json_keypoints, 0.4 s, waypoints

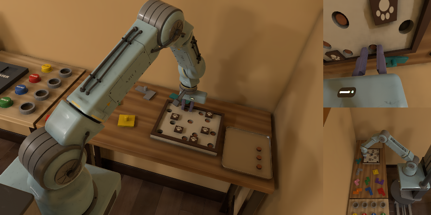R 585 -218 33, 1 1 -100, 2 100 1, 22. Base. Camera -249 -307 726, 74 16 -65, 28 -96 7
{"arm": {"points": [584.7, -219.6, 153.5, 584.9, -239.3, 33.2, 585.9, -197.4, 33.7]}, "base": [0.0, 0.0, 0.000]}

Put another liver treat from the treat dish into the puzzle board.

{"arm": {"points": [584.0, -219.3, 161.2, 584.3, -238.8, 41.0, 585.5, -196.9, 41.5]}, "base": [0.0, 0.6, 0.000]}
